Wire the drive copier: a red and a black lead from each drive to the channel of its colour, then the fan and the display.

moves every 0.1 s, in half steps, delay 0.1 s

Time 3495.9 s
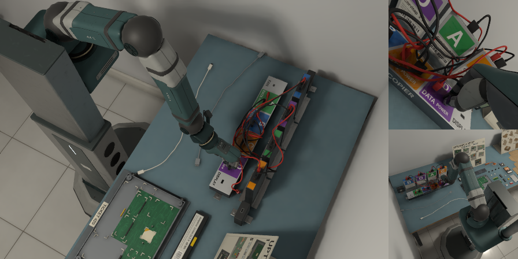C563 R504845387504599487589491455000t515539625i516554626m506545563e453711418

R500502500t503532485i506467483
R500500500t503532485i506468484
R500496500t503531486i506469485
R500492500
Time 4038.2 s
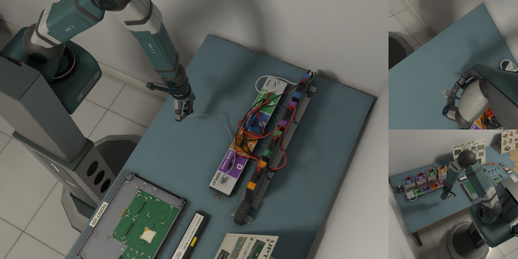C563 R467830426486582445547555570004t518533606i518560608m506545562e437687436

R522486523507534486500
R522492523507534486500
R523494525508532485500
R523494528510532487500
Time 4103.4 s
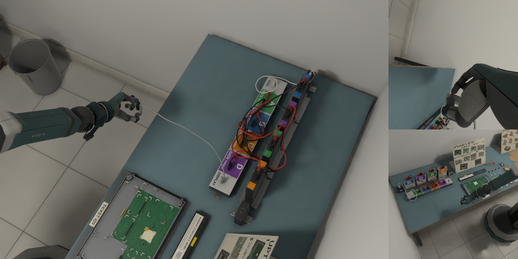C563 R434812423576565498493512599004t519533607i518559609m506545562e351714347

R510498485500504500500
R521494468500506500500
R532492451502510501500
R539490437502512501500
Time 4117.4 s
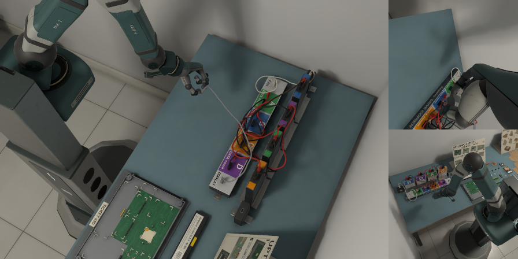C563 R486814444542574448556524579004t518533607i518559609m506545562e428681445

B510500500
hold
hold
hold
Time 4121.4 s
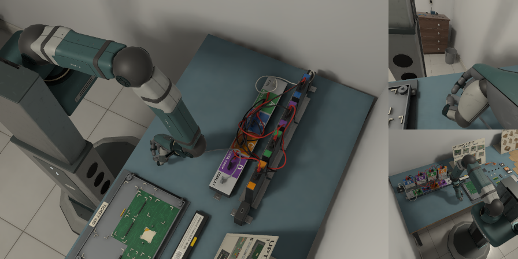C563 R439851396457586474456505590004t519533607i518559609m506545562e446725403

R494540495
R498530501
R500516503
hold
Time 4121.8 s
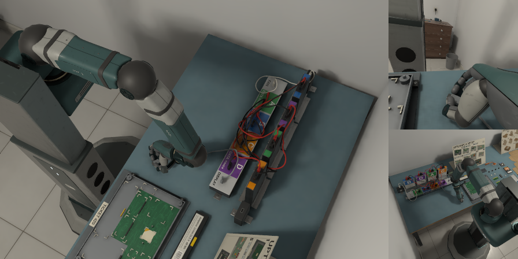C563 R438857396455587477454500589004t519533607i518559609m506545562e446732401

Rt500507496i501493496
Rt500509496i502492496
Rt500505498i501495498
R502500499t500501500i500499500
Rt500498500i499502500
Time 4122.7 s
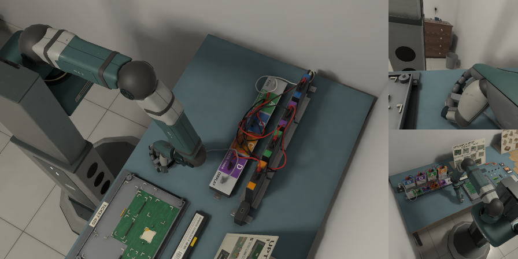C563 R438857396456587477454500589012t519527608i517565608m506544563e446732401

Rt499500499i500501500m500500506
Rm500500506
Rm500500506
hold
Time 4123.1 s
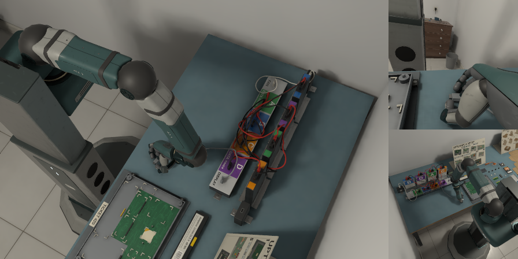C563 R438857396456587477454500589014t518526606i517568608m506544571e446732401

hold
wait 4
R498502501
hold
hold
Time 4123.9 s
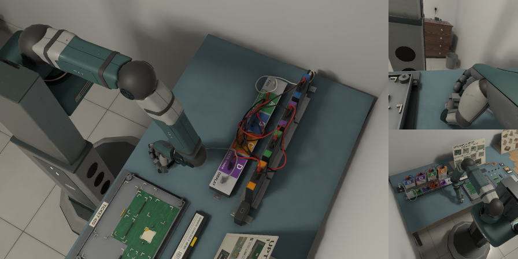C563 R438857396456587477454500589014t517526606i517568608m506544574e447732401

R499498498502500499500
hold
R500500500500500500500
R501500502
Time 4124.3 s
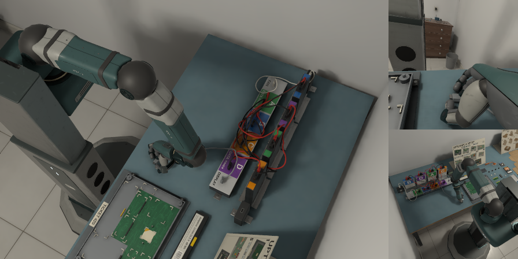C563 R438857396456587477454500589014t517526606i517568608m506544574e446732401

R506488505
R513474508498498501500
R517466509498496501500
R517466509498496501500
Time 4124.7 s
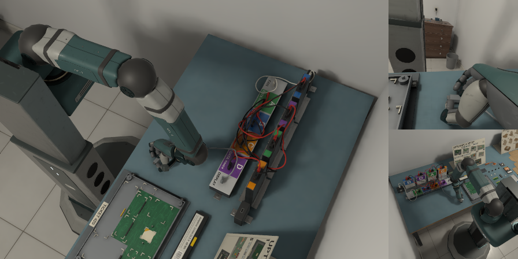C563 R440854397456586476453501588014t517526606i517568608m506544574e447728403

R516466508497498502500
R516468508
R509480506498498501500
R502492503
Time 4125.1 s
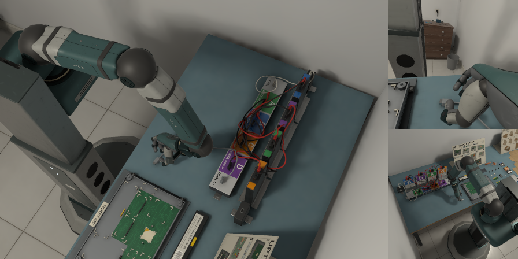C563 R443847399456585473451502587014t517526606i517568608m506544574e447724406

hold
hold
R521500534497488500500
R543502570494476499500
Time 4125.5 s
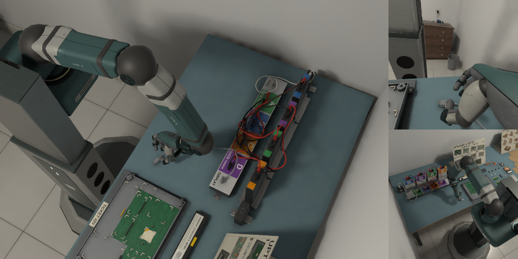C563 R445846401456585471448502586014t517526606i517568608m506544574e449724409

R549502591493472498500
R542502591493472498500
R535500589495472496500
R531502590495472496500
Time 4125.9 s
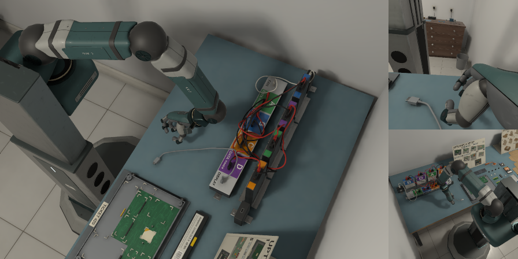C563 R455846420465584459431507572014t517526606i517568608m506544574e454724430

R525502592495474496500
R518502587495476496500
R508500554498484497500
R502500516
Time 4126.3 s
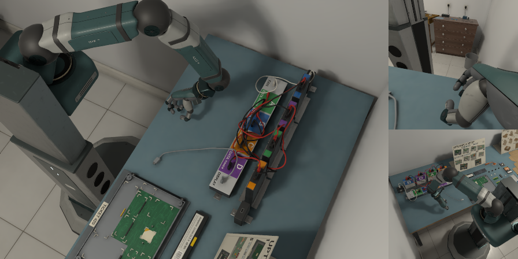C563 R459847438475583450421512560014t517526606i517568608m506544574e455724447

hold
hold
hold
hold
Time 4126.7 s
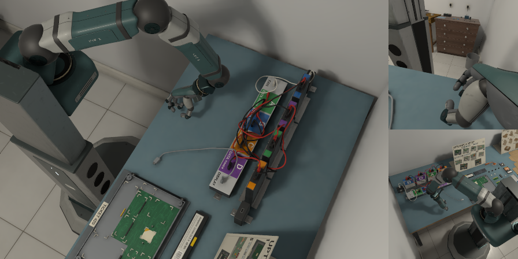C563 R459847437475583451421511560014t517526606i517568608m506544574e455724446

B496500500
B486500498
B471500495
B457500492
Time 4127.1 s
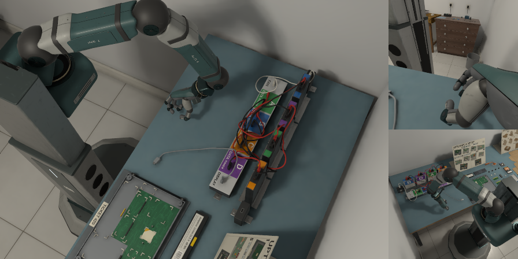C563 R457847432475583451421511560014t517526606i517568608m506544574e453724441

B446500491
B442501490
B443501490
B448501492
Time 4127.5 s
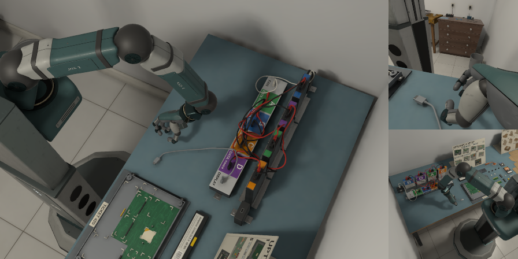C563 R445847408473583452423511562014t517526606i517568608m506544574e442724417

B457500495
B470500496
B485500498
hold
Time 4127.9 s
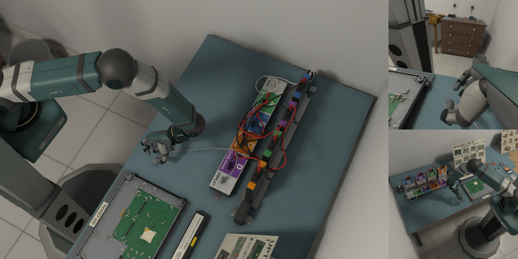C563 R438847395473584452424511563014t517526606i517568608m506544574e435724404

hold
hold
hold
R511500519495500497500
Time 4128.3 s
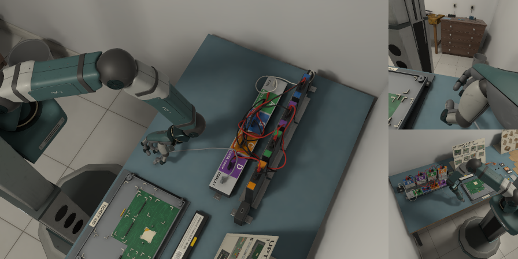C563 R439847395473583452423511563014t517526606i517568608m506544574e435724404

R521502540489498493500
R522502544491498492500
R515502534492500494500
R509500516496500495500
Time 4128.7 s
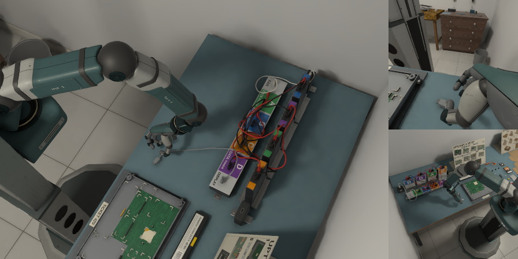C563 R443847403477581446424519562014t517526606i517568608m506544574e435724412

hold
hold
hold
R494526484505498496500
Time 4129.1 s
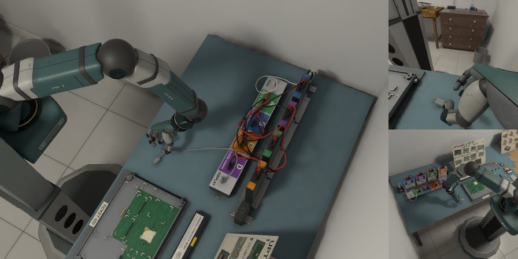C563 R443847404478581446424520561014t517526606i517568608m506544574e435724412

R488552471509498492500
R487552469509498492500
R491538476506498495500
R495520488503500497500
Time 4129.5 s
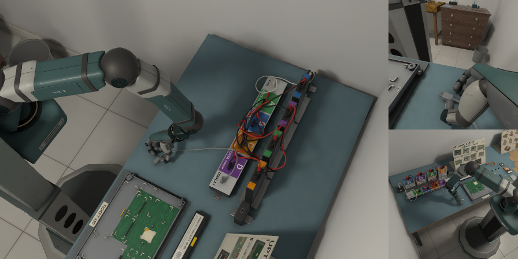C563 R441857398482585451424520562014t517526606i517568608m506544574e436729407

hold
Rt500505500i500496501
hold
R501506504
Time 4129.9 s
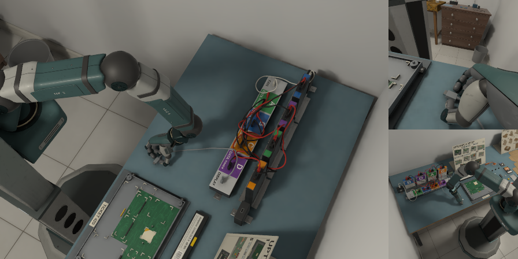C563 R441857397482585451424519562010t517529606i518565607m506544574e436729406

Ri500496501
Rt500501500i500496501
Rt500497500i500496501
Rt500496500i500496500
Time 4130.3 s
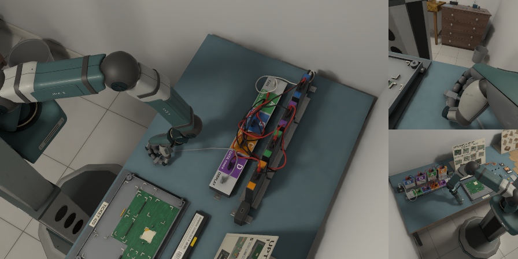C563 R441857397482585451424519562006t517531606i518562608m506544574e436729406

Ri501495500
hold
Ri500496500
Ri500496500
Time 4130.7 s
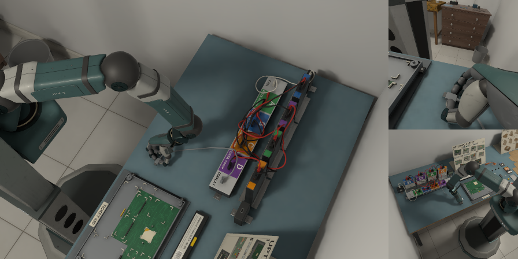C563 R441857397482585451424519562008t517528606i519557607m506544574e436729406

Ri500496500
Ri500500501
Rt500505498i500498498m500500499
Rt501510497i501494496m500500497
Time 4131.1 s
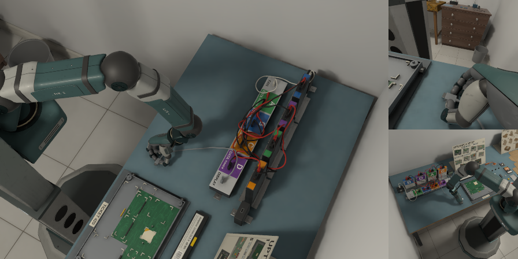C563 R441858397482585451424519562006t517528606i519556608m506544574e436729406

Rt501512495i502491494
Rm500500497
Rm500500497
Rm500500497
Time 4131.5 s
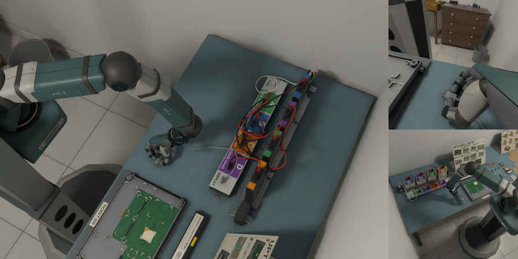C563 R441858398482585451424520562004t519531607i521557608m507544570e436729406

Rm500500497
hold
Rm500500497
hold
hold
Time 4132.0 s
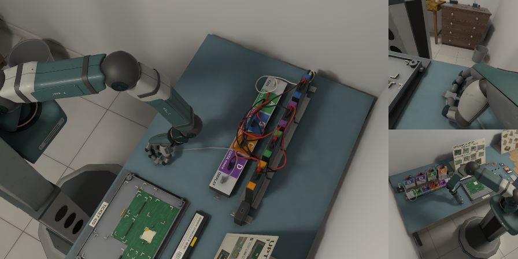C563 R441858398482585451424520562004t519532607i521558608m507544566e436729407

Rm500500497
hold
hold
R500492503m500501499
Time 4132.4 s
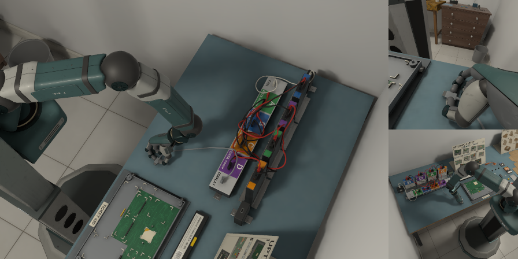C563 R441858398482585451424520562004t519532607i521558608m507544563e436729407

R500484503
R500478500t500505496i499490494
R500476500t500502497i499493496
R500476500t500500498i499494497
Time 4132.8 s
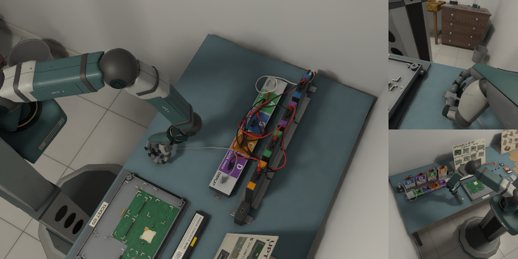C563 R441854398482585451424520562004t518532607i519558608m507545563e435725407

R500480500i501493497
R500488500
Rt500502498
hold
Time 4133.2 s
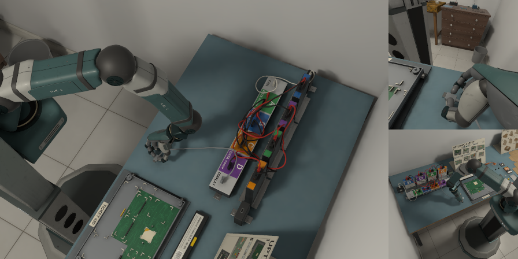C563 R441851398482585451424520562005t519530607i519557608m507545563e435723407

hold
hold
R506490508492508494500
R516482516484518484500
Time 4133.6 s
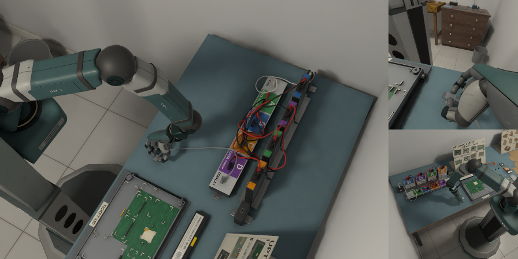C563 R441850398483585450426522563005t519530607i519557608m507545563e435722407

R520478520482524481500
R520480520482526481500
R522478520483526480500
R521478522485526479500
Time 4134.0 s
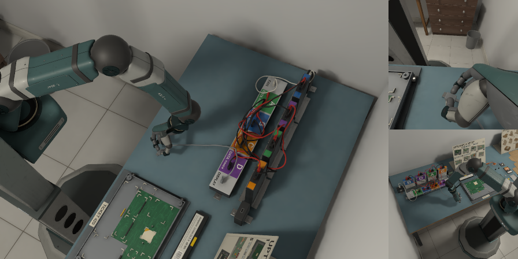C563 R446846403484580442443541571005t519530607i519557608m507545563e432715411

R521478522486526478500
R522478523489526478500
R525480523491526476500
R524482522494528477500
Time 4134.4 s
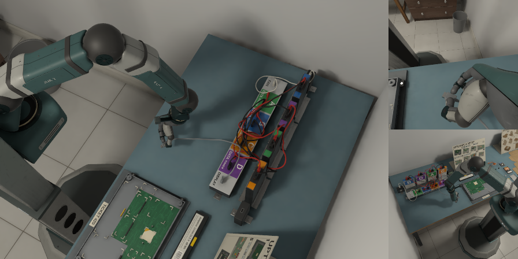C563 R451841408485577438465555576005t519530607i519557608m507545563e429709414

R524484522494528477500
R522488523496528477500
R523490525496528477500
R523490525499528477500
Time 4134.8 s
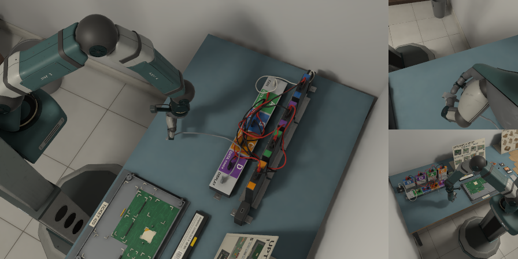C563 R456838413485577438492562578005t519530607i519557608m507545563e426704416

R523492525500530479500
R525496523502530477500
R525498523504528476500t498502498
R523498525505528478500
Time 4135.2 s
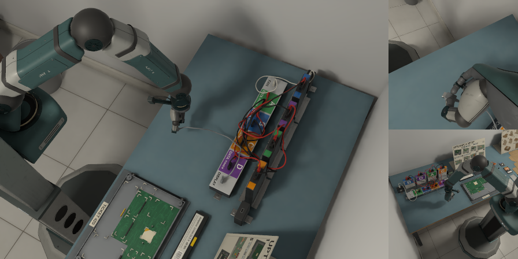C563 R461837419485580442519560577005t519530607i519557608m507545563e424701418

R522498526506528479500
R521500525506526479500
R516500516506516485500
hold
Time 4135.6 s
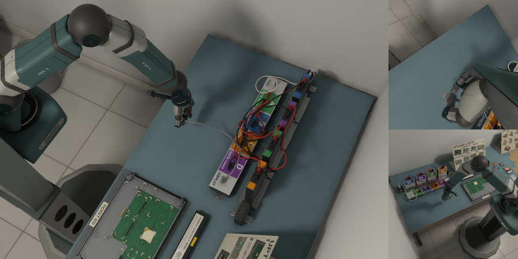C563 R465837423487584448541553574005t517530607i519557608m507545563e423699419

hold
hold
R498482501
R501466502500502500500
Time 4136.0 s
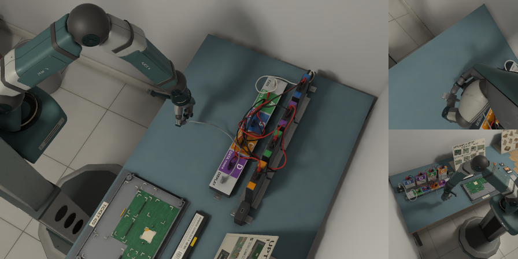C563 R466836424487584448541553575005t517530607i519557608m507545563e422698419

R509462511505514496500
R519470523508526491500
R527480529509532489500
R529488531511534488500
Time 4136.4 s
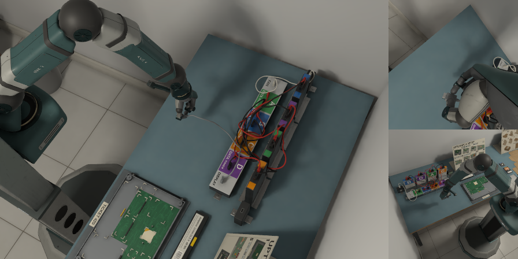C563 R469829428484587454555547569005t517530607i519557608m507545563e420694420

R527492532513534487500
R527494532515534487500
R527494532515534487500
R525492533517534489500
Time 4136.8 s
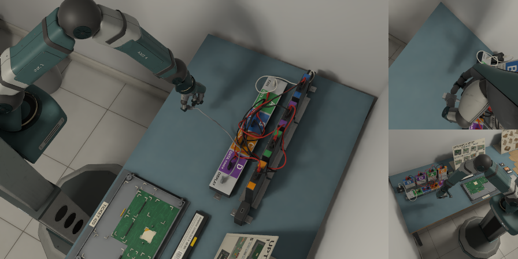C563 R475828435482593467575534556005t517530607i519557608m507545563e419694421

R527490535517532489500
R528488534517532489500
R528488534519532489500
R528488537519532489500
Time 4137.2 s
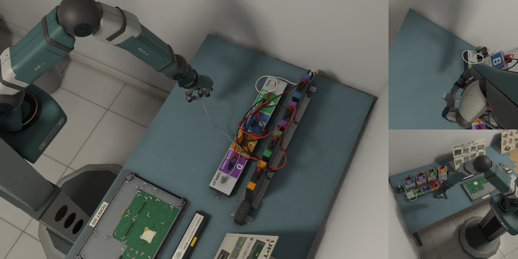C563 R481826443483597484589522540005t517530607i519557608m507545563e419694423

R527486535521530490500
R527484535521530490500t501503498i501494496
R527482535524530491500t500502498
R527482535524530491500t500503498
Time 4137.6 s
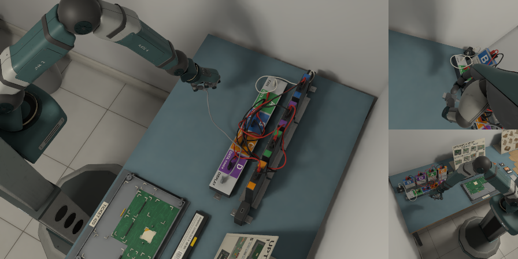C563 R487823451489599503597510521005t518530607i519557608m507545563e418695425

R527480535525528492500t499502498
R527478535525528492500
R524478535528528492500t500502498
R524478535528526492500t500503498
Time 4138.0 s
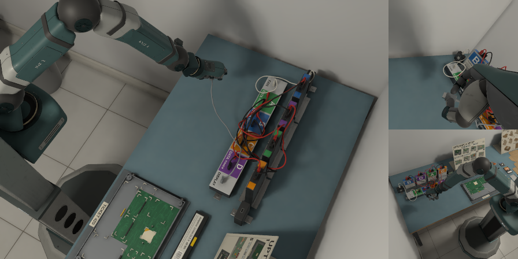C563 R493818459497597524600503501005t518530607i519557608m507545563e418695427

R524476532528526492500t500504497i500493496
R524474532529524494500t500502498i500495497
R523472533529524494500
R520474530527522495500
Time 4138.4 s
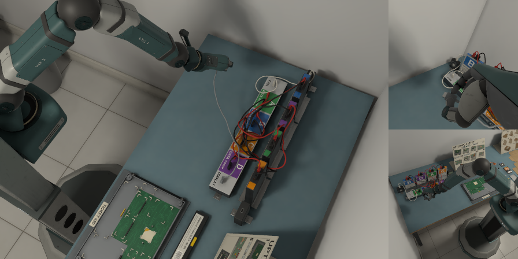C563 R498812467507590543599500483005t518530607i518557608m507545563e417695428

R513484518519514497500
R505494506
hold
hold
